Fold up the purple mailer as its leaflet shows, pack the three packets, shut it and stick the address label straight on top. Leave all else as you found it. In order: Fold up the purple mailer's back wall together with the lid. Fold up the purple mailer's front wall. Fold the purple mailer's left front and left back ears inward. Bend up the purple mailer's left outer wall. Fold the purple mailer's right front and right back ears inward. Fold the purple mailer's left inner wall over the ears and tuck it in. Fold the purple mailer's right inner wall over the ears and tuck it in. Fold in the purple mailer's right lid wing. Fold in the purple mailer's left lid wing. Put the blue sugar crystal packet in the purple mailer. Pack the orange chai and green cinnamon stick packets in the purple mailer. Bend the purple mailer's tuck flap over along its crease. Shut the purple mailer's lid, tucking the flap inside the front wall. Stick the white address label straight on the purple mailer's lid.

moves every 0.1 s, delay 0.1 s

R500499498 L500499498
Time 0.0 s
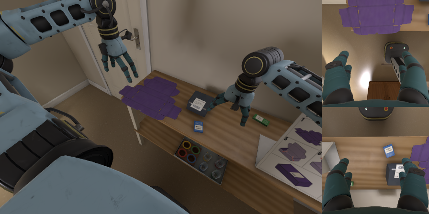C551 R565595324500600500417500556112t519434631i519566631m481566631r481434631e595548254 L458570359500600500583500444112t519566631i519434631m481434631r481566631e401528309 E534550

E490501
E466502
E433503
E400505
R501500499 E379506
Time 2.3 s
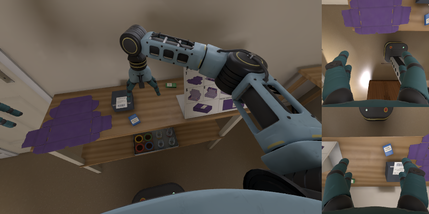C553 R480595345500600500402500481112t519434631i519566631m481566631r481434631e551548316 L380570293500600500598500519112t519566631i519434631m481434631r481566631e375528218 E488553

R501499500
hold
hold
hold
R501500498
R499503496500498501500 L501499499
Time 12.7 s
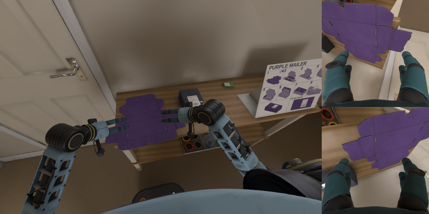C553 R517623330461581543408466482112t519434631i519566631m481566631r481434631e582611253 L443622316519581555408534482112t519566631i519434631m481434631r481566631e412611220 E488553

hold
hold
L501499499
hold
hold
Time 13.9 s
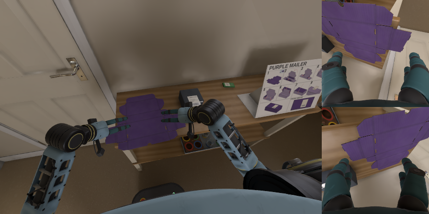C553 R517623330461581543408466482112t519434631i519566631m481566631r481434631e582611253 L444623316519581555408534482112t519583622i519419623m481419623r481581623e412611220 E488553

hold
hold
hold
hold
Rt500495498i500505498m500505498r500495498
Rt500485493i500515493m500515493r500485493
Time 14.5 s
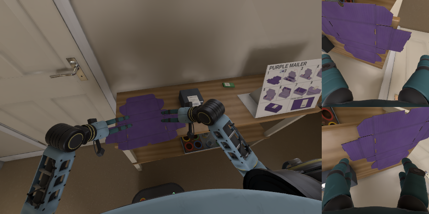C553 R517623330461581543408466482112t519434631i519566631m481566631r481434631e582611253 L444623316519581555408534482112t519594613i519406613m481406613r481594613e412611220 E488553

Rt500477486i500523486m500523486r500477486
Rt500477484i500524484m500524484r500476484
Rt500485488i500517487m500517487r500483487
hold
hold
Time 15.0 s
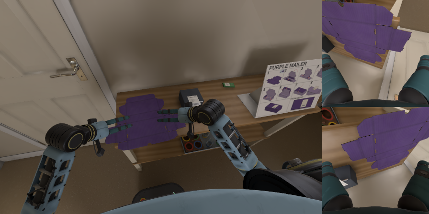C553 R517623330461581543408466482112t519407614i519592615m481592615r481408615e582611253 L444623316519581555408534482112t519594613i519406613m481406613r481594613e412611220 E488553

hold
R481508496502500495500 L493499507503500487500t500494505i500506505m500507505r500494505
R462517494503499491500 L486498515506500474500t500487508i500513508m500513508r500487508
R446524491504499487500 L480498522508499464500t500487508m500513509e508502490
R441526490505498485500 L476497524510498460500t500489507i500509505m500513508r500491505e512504496
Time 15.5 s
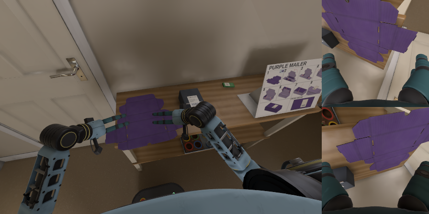C553 R510626330466583545406472481112t519406613i519594613m481594613r481406613e579612255 L441622319533575557414549484112t519585619i519413619m481414619r481587619e412611219 E488553

R440526490505498485500 L476497525510498459500t500488508i500510506m500512508r500490506e514506503
R441526490506498486500 L477497525510498460500t500487508i500511507m500510506r500489507e515507511
R445527491505498487500 L480501525510498462500t500487507i500513508m500513507r500487508
R451529492505498488500 L481507526509497465500t500487504i500513506m500512505r500487506
R464532496503498491500 L484515526508496469500t500489502i500512504m500511504r500488504
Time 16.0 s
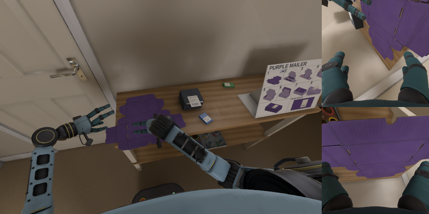C553 R489636327482585549403491478112t519406613i519594613m481594613r481406613e562615262 L434621329563544564450586490112t519569629i519427627m481428628r481573627e418613221 E488553

R477533499502499495500 L486519526507496474500t500487500i500511502m500511501r500489502
R490525501 L492516518505497483500t500489500i500514501m500513501r500486501
L497509510503498491500t500496500i500513500m500512500r500487500
Lt500497500i500505500m500504500r500495500
R501501498 Li500504500m500504500r500496500
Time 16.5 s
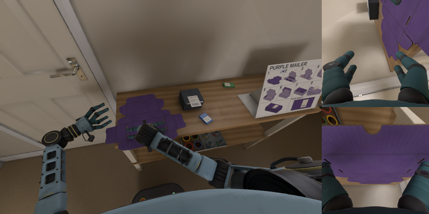C553 R480648326488585552403500477112t519406613i519594613m481594613r481406613e553615264 L429627338570514570483598497089t519552631i519447631m481447631r481553631e423614230 E488553

Lt500494500i500506501m500506501r500494501
Lt500499500i500502500m500502500r500498500
R501503500 Lt500495501i500509501m500508501r500491501
R502507501 L502500499499500501500t500502499i500499499m500499499r500501499
R502511501 Lt500502499
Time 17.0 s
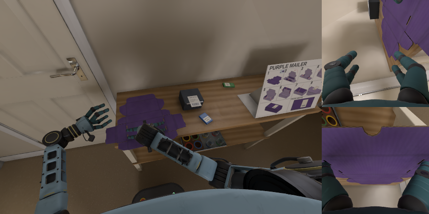C553 R479648326488585552403500477112t519406613i519594613m481594613r481406613e554615264 L429627338570514570483599497078t519548632i519453632m481453632r481547632e423614231 E488553

R502511500 Lt500503499i500496499r500504499
R501508497500501500500 Lt500501500
R502505491500502500500
R503504486499503500500
R503503482500504500500
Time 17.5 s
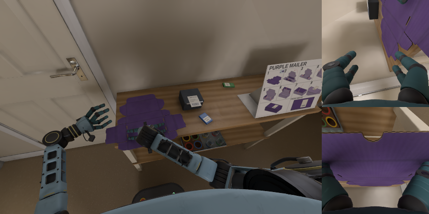C553 R480651326488585552402500478112t517405612i519596612m481594613r481406613e554615263 L429627338570515570482598497084t519550631i519450631m481450631r481550631e423614230 E488553

R503500483i500498501
R503494487500502500500t502502502
R504491486i500497502
R505490482500501500500t502502502
R506493475t500501500
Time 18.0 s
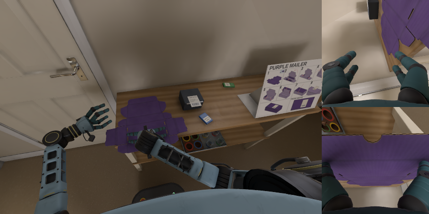C553 R481650320490585552402500481112t519406613i519591615m481594613r481406613e555616260 L429627338570515570482598496084t519550631i519450631m481450631r481550631e423614230 E488553

R507495469t500500499i500503497
R506497472t499499499i500504497
R504499481
hold
hold
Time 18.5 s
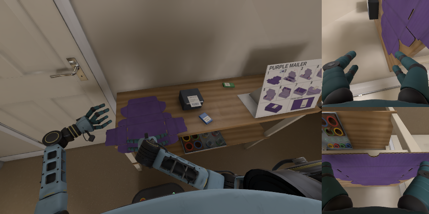C553 R483648310490585552402500482112t519406613i519594613m481594613r481406613e558616255 L429627338570515570482598497084t519550631i519450631m481450631r481550631e423614231 E488553

hold
hold
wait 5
R502504499500499500500 L502499499
R503508498
R503510498
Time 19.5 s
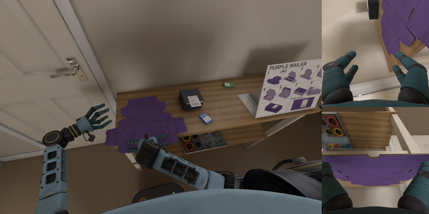C553 R483649310490585552402500482112t518406613i519595613m481594613r481406613e558616254 L429627338570515570482598496084t519550631i519450631m481450631r481550631e423614230 E488553

R502509498
R501507499
R501507499
R501507499
R501507499
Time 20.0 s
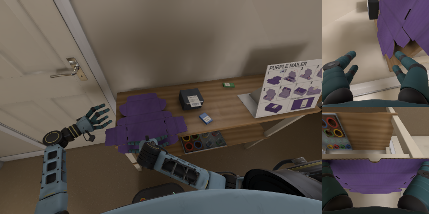C553 R483652309490585552402500481112t518406613i519595613m481594613r481406613e559616254 L430627338570515570482598496084t519550631i519450631m481450631r481550631e423614230 E488553

R501505499
Rt501500500
hold
hold
Ri500499500 L499508510500501498500
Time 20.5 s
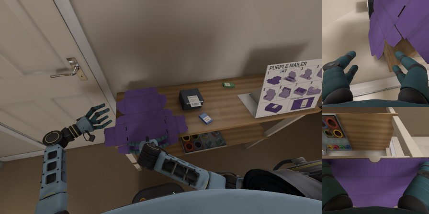C553 R483654309490585552402500481112t519405613i519595613m481594613r481406613e559616253 L430627338570515570482598496084t519550631i519450631m481450631r481550631e423614230 E488553

L497516520500503496500
L499520529500504494500
L502519533500505494500
L510514532501504494500
Ri500503497 L518510530501504494500
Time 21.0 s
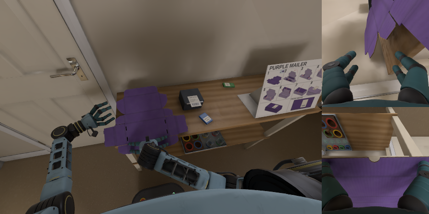C553 R483654309490585552402500481112t519405613i519591615m481594613r481406613e560616253 L429633348574510566489599498084t519550631i519450631m481450631r481550631e422612242 E488553

Ri500504496 L527506525501503494500
Ri500505496 L533503521500503495500
Rt499500500i500505495 L537501517500502497500
Ri500504496 L537500513500502499500
Ri500500499 L528499508
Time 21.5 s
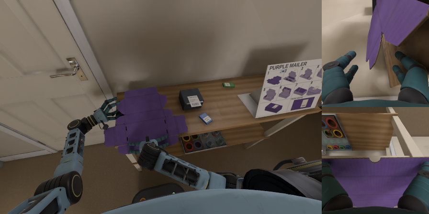C553 R483654309490585552402500481112t519405613i519596611m481594613r481406613e560616253 L441636357578503563497600499084t519550631i519450631m481450631r481550631e424608255 E488553

Ri500498501
Ri500498502
hold
hold
R501489498502499500500t500503503i500498502m500497502r500503502
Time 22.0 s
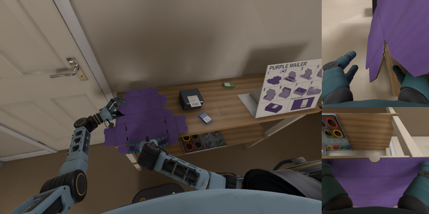C553 R483654309490585552402500481112t518405612i519595613m481594613r481406613e560616253 L446635359578503562496600499084t519550631i519450631m481450631r481550631e427608257 E488553

R501479498503499501500t500514509i500486509m500487508r500513508
R501472500506499501500
R500472504508500502500t500512507i500488507m500489506r500511506
R499476513514500503500t500511507i500489507m500488507r500512507
R497482520518500504500t500512508i500488508m500488508r500512508
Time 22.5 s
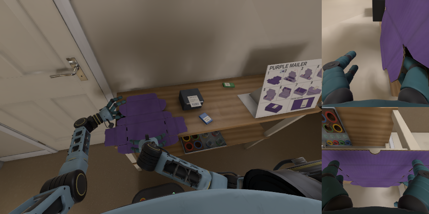C553 R483645310488581557402500480112t518420622i519581621m481581621r481419621e560616253 L446635359578503562496600499084t519550631i519450631m481450631r481550631e427608256 E488553

R496488525522500504500t500511508i500488508m500488508r500512508
R495494525523500505500t500505503i500489506m500490506r500510506
R496501521523500505500t500505503i500494504m500495503r500505503
R497507516521500505500t500507502i500494502m500494502r500506502
R498513509516500503500t500515505i500482505m500483505r500517505
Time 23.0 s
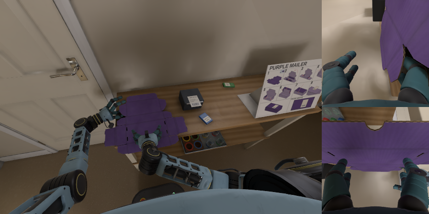C553 R481642320485560578402500481112t518432630i519567631m481568630r481432630e563616256 L446635359578503562496600499084t519550631i519450631m481450631r481550631e427608256 E488553

R499517505510499502500t500501500i500499500m500499501r500501501 L501498498500501499500
R500519502 L501493495501505495500
R501519500i500508498 L501487491502509491500
R501517500t501496499i500508498 L501482486503513488500
Rt501496499i500509497 L500479483503514486500t500497501
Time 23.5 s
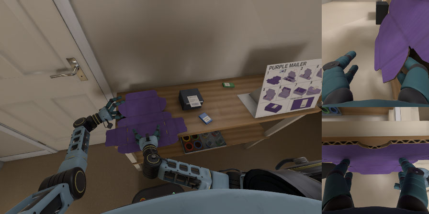C553 R480646323482549585402498480108t517436631i519560633m481565632r481435632e564616257 L446633357582498557502600501086t518553630i519450631m481450631r481550631e426607259 E488553

Ri500511496 L501481480503514487500t501496501
Rt503496499i500512496 L502483477503514488500
Ri500514495 L504486475503513491500
R500514500499500496500i500515495 L505489473502513494500t501498500
Rt504496498i500516493 L506493472502511498500
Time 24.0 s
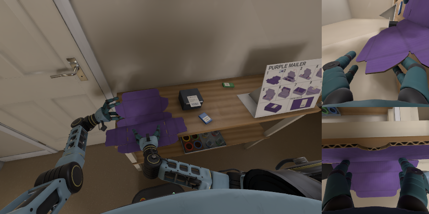C553 R480646323481549585402497480108t515435632i519560633m481566631r481434631e564616257 L447625349589482541518598504083t518549631i519450631m481450631r481550631e424604262 E488553

Rt504495498i500517493 L507497471501509500500
Rt505495498i500517492 L507502471500507502500
Ri500518492 L507507471499506503500t500501500
Rt506494497i500519491 L508512473498505506500t500502500
R501513500i500516492 L508514475498504507500
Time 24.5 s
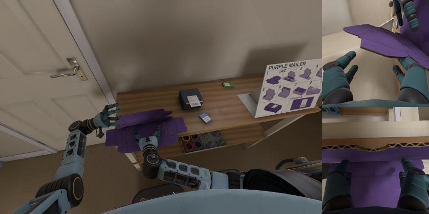C553 R480646323482548586402498481112t515435631i519565632m481566631r481434631e564616257 L450624337594483530517599504080t519547632i519450631m481450631r481550631e425609255 E488553

Rt506495498 L507514481498502506500t500505499
Rt507495498 Lt500507498
Rt507496498i500510495 Lt501508498
Rt508497499i500505498
Rt508498499i500504499 Lt500507498
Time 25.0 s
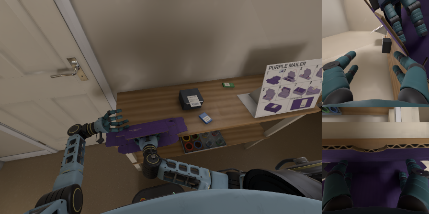C553 R480646323482548586402499480112t516432630i519573628m481566631r481434631e564616258 L452628331595490528510599503082t519548631i519450631m481450631r481550631e426612248 E488553

Ri500502499 Lt500507499
Rt509498499i500501500 L498499507500499497500
Rt509499499i500499500 L494492516501497494500
Ri500498500 L490489527501495491500
Rt509500499i500497501 L489490536501493492500
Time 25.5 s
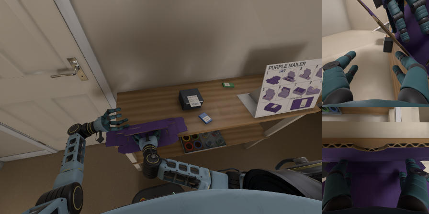C553 R480646324482548586402500479112t517432630i519573629m481566631r481434631e564616258 L451626334595486530514599502085t519551631i519450631m481450631r481550631e426611250 E488553

Ri500496502 L488497539500491495500
Rt509501500i500495503 L487503539499489498500
R503508501496501500500t509502500i500494503 L479506529498489502500t499500499
R505499503494501499500i500492503 L467507516497490506500t499498500
R507493506490501498500t509503500i500491503 L458504497496492509500t500496501
